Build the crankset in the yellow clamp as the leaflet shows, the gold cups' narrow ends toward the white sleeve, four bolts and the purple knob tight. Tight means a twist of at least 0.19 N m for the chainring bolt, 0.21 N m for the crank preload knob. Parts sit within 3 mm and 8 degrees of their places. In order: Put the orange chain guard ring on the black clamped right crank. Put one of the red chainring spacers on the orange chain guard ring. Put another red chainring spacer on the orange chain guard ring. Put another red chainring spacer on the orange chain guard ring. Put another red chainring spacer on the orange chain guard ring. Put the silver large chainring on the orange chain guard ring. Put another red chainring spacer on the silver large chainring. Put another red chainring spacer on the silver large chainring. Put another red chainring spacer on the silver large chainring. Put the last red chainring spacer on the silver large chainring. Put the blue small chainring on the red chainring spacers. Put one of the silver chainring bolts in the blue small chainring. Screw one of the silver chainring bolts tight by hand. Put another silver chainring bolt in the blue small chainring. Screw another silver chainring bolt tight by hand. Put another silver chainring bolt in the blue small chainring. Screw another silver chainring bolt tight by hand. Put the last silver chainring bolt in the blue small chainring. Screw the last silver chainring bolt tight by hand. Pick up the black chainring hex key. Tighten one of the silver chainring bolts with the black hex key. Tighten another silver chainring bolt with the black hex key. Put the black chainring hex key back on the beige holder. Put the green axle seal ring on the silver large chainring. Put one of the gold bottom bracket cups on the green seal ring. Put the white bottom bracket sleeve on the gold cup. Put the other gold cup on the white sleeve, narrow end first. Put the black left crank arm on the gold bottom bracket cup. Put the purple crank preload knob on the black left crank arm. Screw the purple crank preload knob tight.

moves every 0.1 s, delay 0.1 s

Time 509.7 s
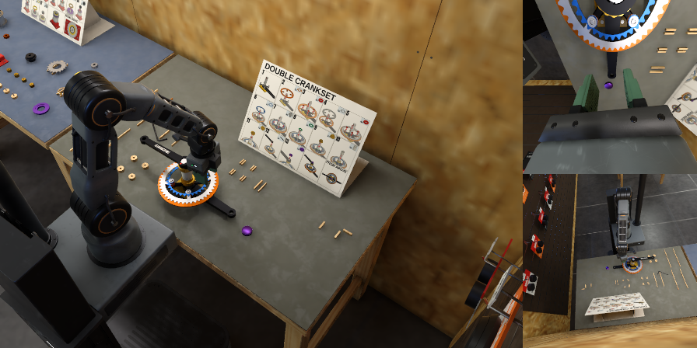C551 R468788472500600500543500590041e422677436

R547519462500492500500
R543527465499493500500
R535538472499494499500
R526545480499496499500
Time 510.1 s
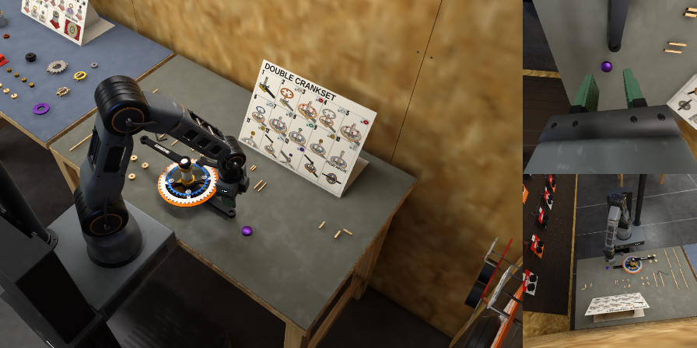C551 R486797457499600501533500594041e439682437

R515547488500498499500
R506545495500499499500
R501535499
R500523501
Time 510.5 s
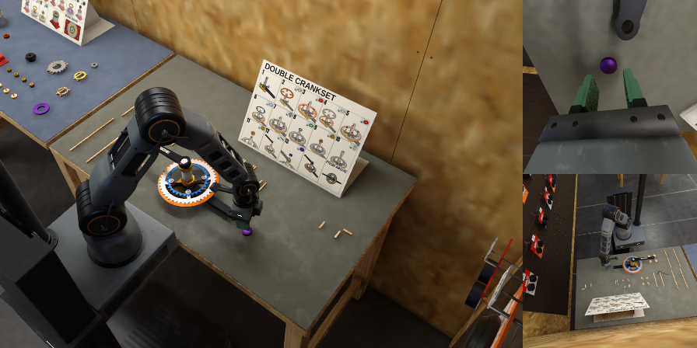C551 R492814453500600501530500595041e451690439

R500511501
R500504500
hold
hold
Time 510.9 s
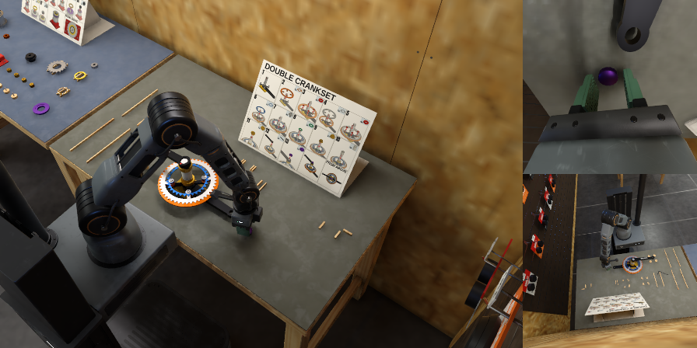C551 R492820453500600500530500595041e455694441

hold
R500501499
R501502498
R501503497
R501504498
R501505499
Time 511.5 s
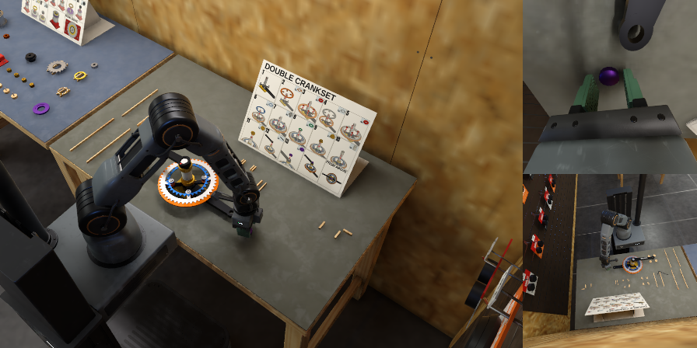C551 R492821452500600500530500595041e455695440

R500505500
R500505500
R500505500
R500505500
